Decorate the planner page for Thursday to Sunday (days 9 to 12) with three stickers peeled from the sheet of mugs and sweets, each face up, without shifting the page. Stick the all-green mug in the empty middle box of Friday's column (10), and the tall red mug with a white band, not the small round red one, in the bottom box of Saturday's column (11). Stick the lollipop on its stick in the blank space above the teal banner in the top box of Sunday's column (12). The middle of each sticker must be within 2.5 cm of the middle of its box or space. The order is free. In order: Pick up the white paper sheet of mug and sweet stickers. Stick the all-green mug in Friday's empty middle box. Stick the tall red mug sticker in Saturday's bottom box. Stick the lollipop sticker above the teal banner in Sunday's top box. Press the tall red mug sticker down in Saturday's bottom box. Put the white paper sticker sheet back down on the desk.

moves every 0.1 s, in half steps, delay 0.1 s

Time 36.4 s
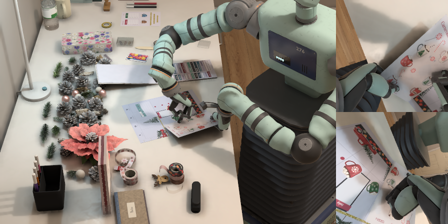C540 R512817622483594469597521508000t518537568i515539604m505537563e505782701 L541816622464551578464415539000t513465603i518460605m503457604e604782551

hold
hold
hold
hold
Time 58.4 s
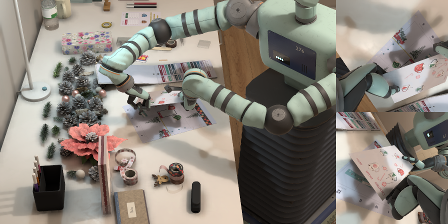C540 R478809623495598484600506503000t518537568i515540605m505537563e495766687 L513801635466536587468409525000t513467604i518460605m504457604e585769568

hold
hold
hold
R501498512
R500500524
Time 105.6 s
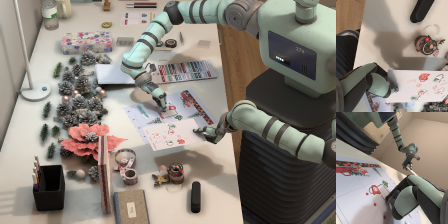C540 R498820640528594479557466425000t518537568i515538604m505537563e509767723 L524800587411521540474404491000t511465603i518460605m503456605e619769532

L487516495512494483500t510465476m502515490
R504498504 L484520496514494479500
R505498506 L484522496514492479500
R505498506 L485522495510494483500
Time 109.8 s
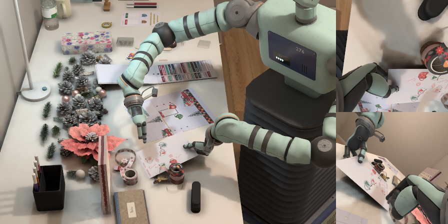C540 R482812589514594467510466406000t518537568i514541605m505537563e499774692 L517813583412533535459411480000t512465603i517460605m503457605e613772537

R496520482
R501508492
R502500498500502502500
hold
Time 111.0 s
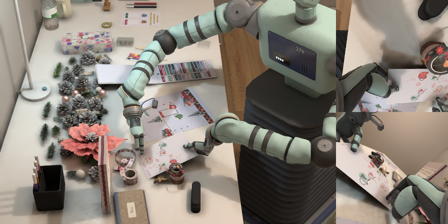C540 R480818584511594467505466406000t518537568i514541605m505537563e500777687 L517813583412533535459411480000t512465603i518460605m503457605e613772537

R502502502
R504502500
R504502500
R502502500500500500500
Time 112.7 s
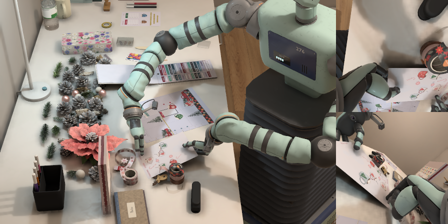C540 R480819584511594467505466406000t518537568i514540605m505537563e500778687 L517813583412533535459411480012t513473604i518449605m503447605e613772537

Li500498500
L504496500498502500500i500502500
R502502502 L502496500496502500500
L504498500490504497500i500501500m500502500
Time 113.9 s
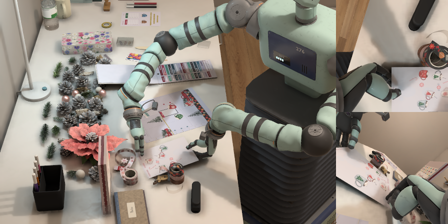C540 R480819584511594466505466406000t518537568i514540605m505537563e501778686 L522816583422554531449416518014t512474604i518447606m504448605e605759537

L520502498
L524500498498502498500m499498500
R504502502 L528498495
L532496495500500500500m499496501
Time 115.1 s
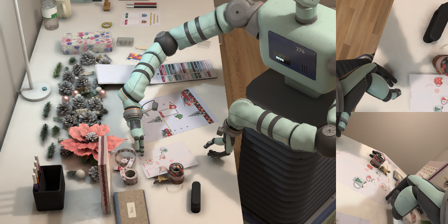C540 R480820584511594466505466406000t518537568i515539604m505537563e501779686 L535813581423556531448417521015t512474604i518447605m503447605e613756531

L504492502t500506500i500494500m500494500
R502500502 L506482501t500511500i500489500m500489500
R502496502 L508472499t500516500i500484500m500484500
R504492502 L510464499t500518500i500483500m500483500
R504484500 L512460501t500518500i500482500m500483500
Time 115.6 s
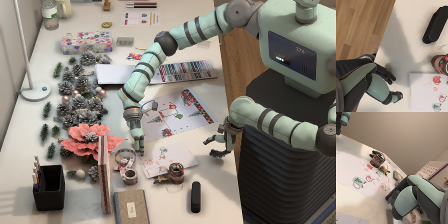C540 R480820584511594467505466406000t518537568i515539604m505537563e501778687 L536809581423556531448417521041t512487605i518434606m503434605e614753529

R502474500i500501500 L512458501t500518499i500483499m500483500
R502460504502500502500 L514458501t501515498m500485500
R503448510508500503500i499500500 L516458498i500492499
R502432520514498503500i499502501 L516460496t500505499i500495499
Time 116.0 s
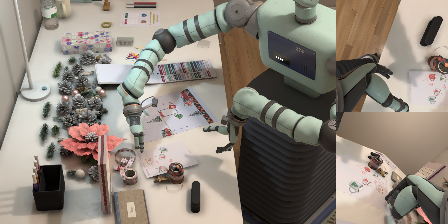C540 R480814584510594468505468406000t518537568i515538604m505537563e498773688 L539800581423556531448417521081t513507604i518415605m503413606e616747528

R501418530520498504500i500501501 L517462492
R500422546525498506500i500502501 L521464490
R501446570527498507500 L525466486
R498468587529498507500 L525470484
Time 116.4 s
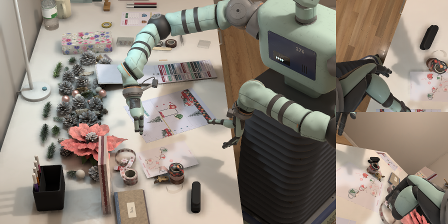C540 R480800591507598481507481402000t518537568i515539604m505537563e495761692 L542793579423556531448417521081t512511603i518411604m503411605e619744526

R497484595529498507500 L524474482
R497490597529496507500 L526474479
R497492597531496507500 L528476477
R497494597531498507500 L528478477
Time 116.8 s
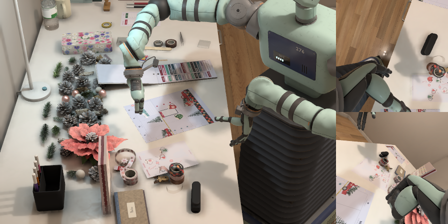C540 R478796614500600505510505401000t518537568i515540605m505537563e496746706 L548787574423556531448417521081t512511603i518411604m503411605e627739523

R497494597529498505500 L528478477
R497494595529498505500 L528478477
R498496589527498505500 L526480479
R499496576523498506500 L523482484
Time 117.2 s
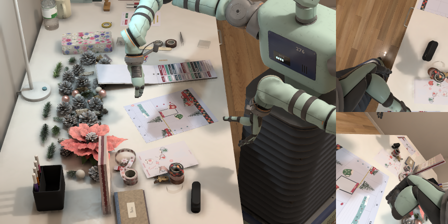C540 R477795633496597523510523403000t518537568i515540605m505537563e500737714 L553783570423556531448417521081t512511603i518411604m503411605e633737521

R500496560518498504500 L517486486
R500496540514498503500 L511490489
hold
L504496500
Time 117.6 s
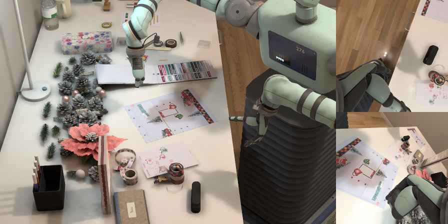C540 R477794647492593536510537407000t518537568i515540605m505537563e503730718 L556780567423556531448417521081t512511603i518411604m503411605e638735521

hold
R502496502
hold
hold
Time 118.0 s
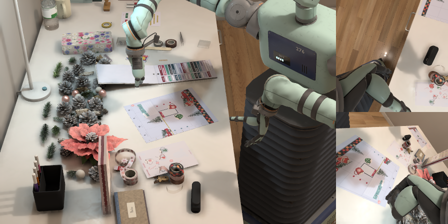C540 R476794647492593537510538408000t518537568i515540605m505537563e503730718 L557780567423556531448417521081t512511603i518411604m503411605e639735521

hold
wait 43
R518498482 L515494487
R534500461498500502500 L531492471
R549500441 L544490460
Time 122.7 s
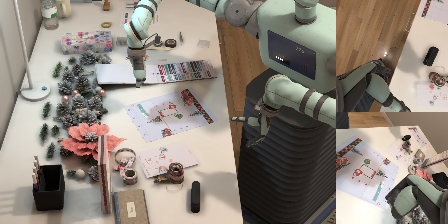C540 R479795645492593537510537408000t518537568i515540605m505537563e503731718 L558780565423556531448417521081t512511603i518411604m503411605e640734520

R558500430496498502500 L552488451
R559500426496498504500 L555486449
R559502424496498504500 L555486449
R561502424496498502500 L550486451
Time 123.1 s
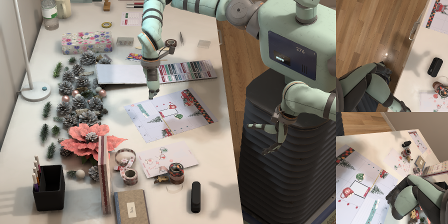C540 R492796627489593535510536407000t518537568i515540605m505537563e496741706 L571777552423556531448417521081t512511603i518411604m503411605e661730521

R561502426496498502500 L544488458
R559502428496498502500 L539490464
R559502428496498502500 L530492473
R559500426496498504500 L517492486
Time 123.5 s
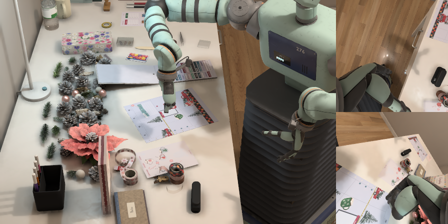C540 R503797613487594533511534407000t518537568i515540605m505537563e493747694 L579776545423556531448417521081t512511603i518411604m503411605e671728524

R559500426496498504500
R559502426496498502500
R559504428496498502500 L500498502
R558514430496498502500
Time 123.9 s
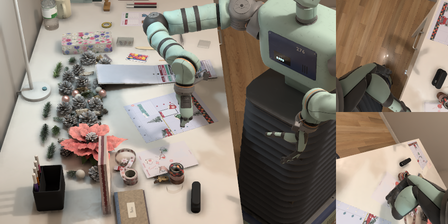C540 R518798594483594531511533406000t518537568i515540605m505537563e492753669 L580775544423556531448417521081t512511603i518411604m503411605e673727525

R554528435496498502500
R545546445
R534558459496500502500
R525558471
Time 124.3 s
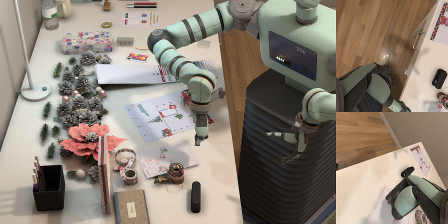C540 R528808581481594530511532406000t518537568i515540605m505537563e497761655 L580775543423556531448417521081t512511603i518411604m503411605e673727525

R518550480
R513536487498498500500
R507522491
R506510497
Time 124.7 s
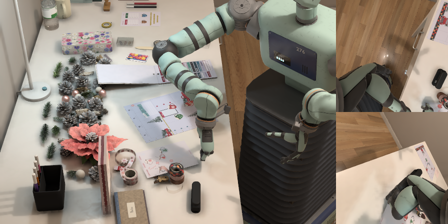C540 R531816577481594529512531406000t518537568i515540605m505537563e501767651 L580775544423556531448417521081t512511603i518411604m503411605e673727525

hold
hold
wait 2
R498496502
R496496502 L498496504
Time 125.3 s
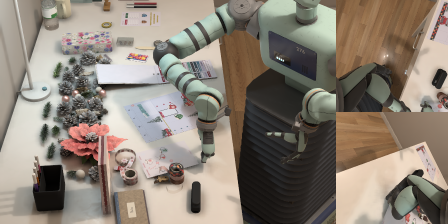C540 R531817577481594528512531406000t518537568i515540605m505537563e501767651 L580775544423556531448417521081t512511603i518411604m503411605e673727525

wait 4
R500498502
hold
hold
hold
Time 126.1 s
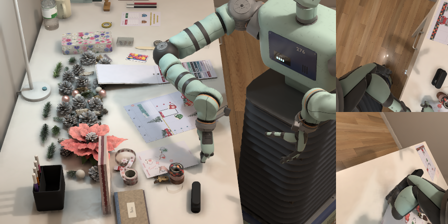C540 R530817577481594528512531406000t518537568i515540605m505537563e501767651 L579775544423556531448417521081t512511603i518411604m503411605e673727524

hold
hold
hold
L500498504
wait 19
R500504502
R500510502
R498508502
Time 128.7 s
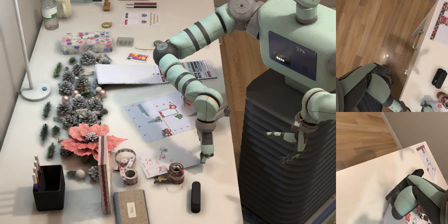C540 R530818577481594528512531406000t518537568i515540605m505537563e501768651 L579775544423556531448417521081t512511603i518411604m503411605e673727524

R496504500
R492500499
R490498497
R488498499
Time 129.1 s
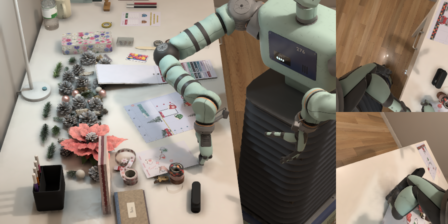C540 R529819576481594528512531406000t518537568i515540605m505537563e501768652 L580775544423556531448417521081t512511603i518411604m503411605e673727524

R488498501
R488498501
R488496501i499501500
R488496501
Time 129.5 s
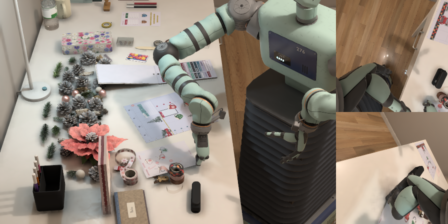C540 R526819576481594528512531406000t518537568i515540604m505537563e501768652 L580775544423556531448417521081t512511603i518411604m503411605e673727524

R490498501
R492498501i500499500
R494496503
Ri500499500
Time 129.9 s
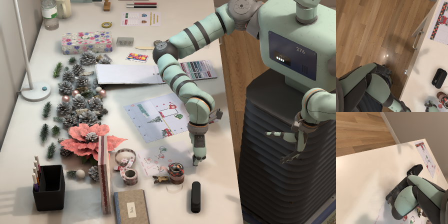C540 R524819576481594528512531406000t518537568i515540604m505537563e500768653 L579775544423556531448417521081t512511603i518411604m503411605e673727524

R500498502i500501500
hold
hold
Ri500501501
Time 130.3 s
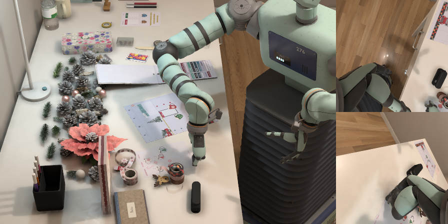C540 R524819576481594528512531406000t518537568i515538604m505537563e500768653 L579775544423556531448417521081t512511603i518411604m503411605e673727524

hold
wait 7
Ri500499500
hold
Ri500501500
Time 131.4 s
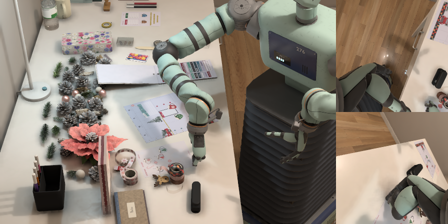C540 R524819576481594528512531406000t518537568i515539604m505537563e500768653 L579775544423556531448417521081t512511603i518411604m503411605e673727524

hold
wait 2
Ri499501501
hold
hold
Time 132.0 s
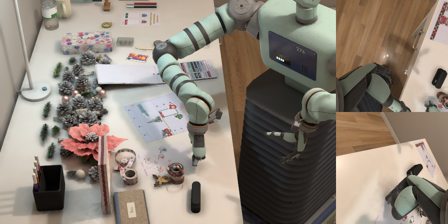C540 R524819576481594528512531406000t518537568i515539604m505537563e500768653 L579775544423556531448417521081t512511603i518411604m503411605e673727524

Ri500502501
Ri500501500
hold
Ri500501500
hold
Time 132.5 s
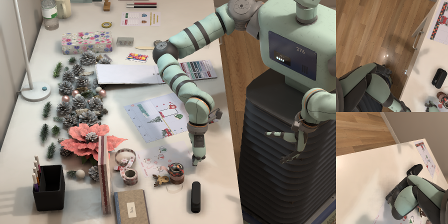C540 R524819576481594528512531406000t518537568i515540604m505537563e500768653 L579775544423556531448417521081t512511603i518411604m503411605e673727524

Ri499504502
hold
Ri499503501
Ri500501500
hold
Ri500502501
Ri500499500
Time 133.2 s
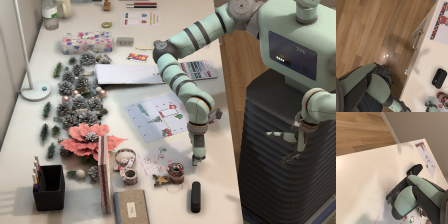C540 R524819575481594528512531406000t518537568i515541604m505537563e500768653 L579775544423556531448417521081t512511603i518411604m503411605e673727524

Ri499502501
Ri500499500
R500494502
R502490502
R504480504
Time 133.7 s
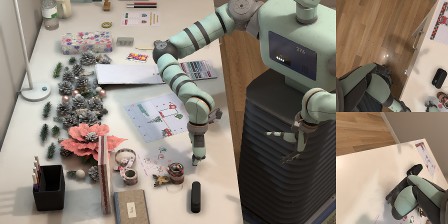C540 R524819576481594528512531406000t518537568i515540604m505537563e500768653 L579775544423556531448417521081t512511603i518411604m503411605e673727524

R504470504i500501500
R499458508
R493446515500502498500
R486430521
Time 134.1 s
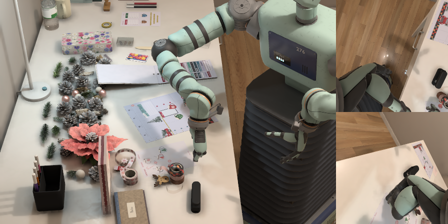C540 R524812577481594528512531406000t518537568i515540604m505537563e498762654 L579775544423556531448417521081t512511603i518411604m503411605e673727524

R479418528500500498500
R472422545502500496500
R462436562502502496500
R455458573502502496500
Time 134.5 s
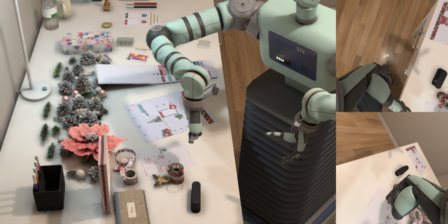C540 R519796584483594528512530405000t518537568i515540604m505537563e493752664 L579775544423556531448417521081t512511603i518411604m503411605e673727524

R451476581502502496500
R450482585502502496500
R450484585e501486592
R450486585502502498500
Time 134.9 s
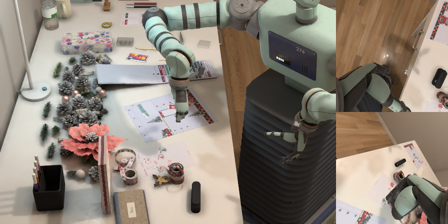C540 R508791601486595529511530405000t518537568i515540604m505537563e491747684 L579775544423556531448417521081t512511603i518411604m503411605e673727524

R450486585502502496500
R450486585
R450484583502502498500
R450484583502502496500
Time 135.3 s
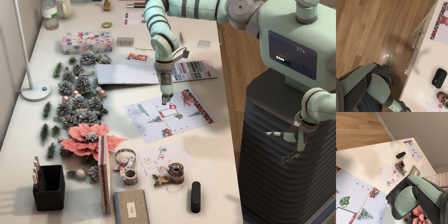C540 R497788620489595529511530405000t518537568i515540604m505537563e495739704 L579775544423556531448417521081t512511603i518411604m503411605e673727524

R452484583
R453484579502500498500
R459486572502502498500
R465488560502502498500
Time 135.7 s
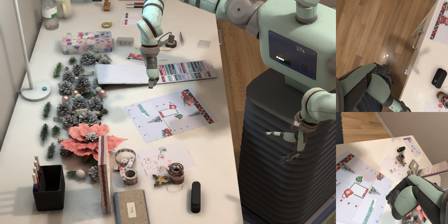C540 R486785637491595529511530405000t518537568i515540604m505537563e503728718 L579775544423556531448417521081t512511603i518411604m503411605e673727524

R472490547
R485494528
R497496510
hold
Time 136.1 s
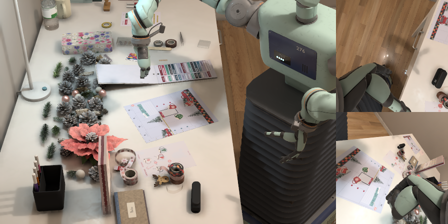C540 R481784645492595530510530405000t518537568i515540604m505537563e507723721 L579775544423556531448417521081t512511603i518411604m503411605e673727524

R502496502
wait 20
Rt500500501
Rt499499513i499511503m500500508
Rt497486531i500529504m499509526
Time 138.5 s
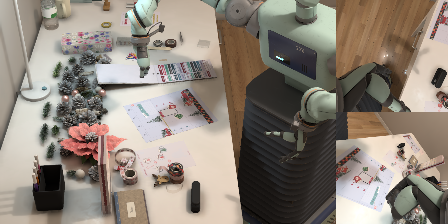C540 R481784646492595530510531405000t518537571i514543605m505536565e507723721 L579775544423556531448417521081t512511603i518411604m503411605e673727524

Rt496462534i502539501m498534539
Rt496458522i503535497m499545532
Rt498466506i504522496m500541515
Ri502511497m500524502
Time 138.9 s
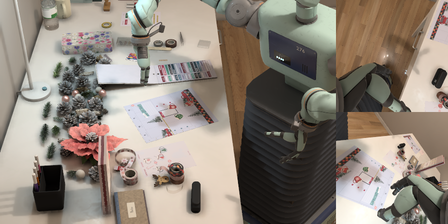C540 R481784646492595530510531405072t513497605i517585606m504578606e507723721 L579775544423556531448417521081t512511603i518411604m503411605e673727524

Rt500493498m500511499
Rt500497499
Rm500502500
hold
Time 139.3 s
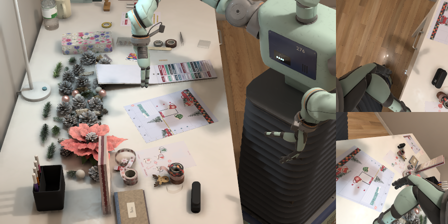C540 R481784646492595530510531405081t513490603i518589604m504589605e507723721 L579775544423556531448417521081t512511603i518411604m503411605e673727524

hold
hold
hold
hold
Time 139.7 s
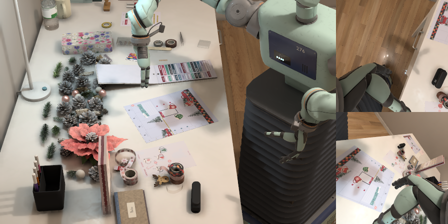C540 R481784646492595530510531405081t513489603i518589604m504590605e507723721 L579775544423556531448417521081t512511603i518411604m503411605e673727524

hold
hold
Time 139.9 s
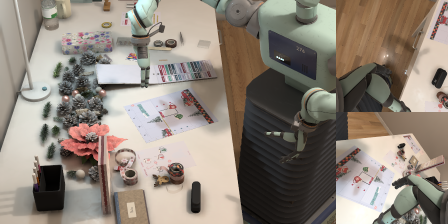C540 R481784646492595530510531405081t513489603i518589604m504590605e507723721 L579775544423556531448417521081t512511603i518411604m503411605e673727524

hold
hold
hold
hold
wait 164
done
